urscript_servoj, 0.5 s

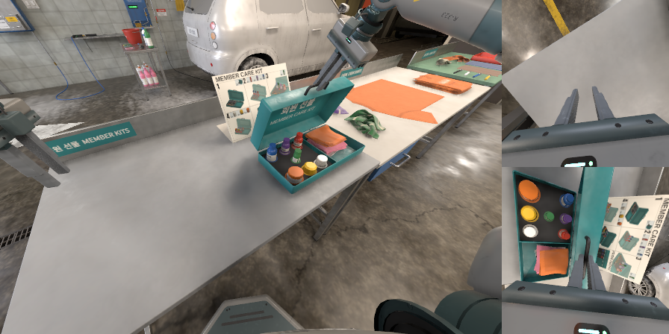R joints 120 50 -100 88 -77 77 -77, 716 -319 1141, 42 20 -89, 80 39 46, 10. L joints 124 72 -104 116 107 -102 -40, 468 434 1042, 0 0 -100, 99 10 0, 34. Torso joints 621. Base. Head -7 45. Camera 135 -9 1349, 70 -9 -71, -12 -99 0
servoj([2.0929, 0.8774, -1.7396, 1.5374, -1.3521, 1.3448, -1.3497]) # right
rq_move(235) # right
servoj([2.1683, 1.2609, -1.8115, 2.0188, 1.8734, -1.7890, -0.7000]) # left
rq_move(187) # left
set_torso([0.621])
set_base([0.000, 0.000, 0.0000])
set_head([-0.1204, 0.7809])

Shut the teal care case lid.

servoj([2.0964, 0.9154, -1.7370, 1.5877, -1.3580, 1.3409, -1.3351]) # right
rq_move(241) # right
set_base([0.000, 0.000, -0.0001])
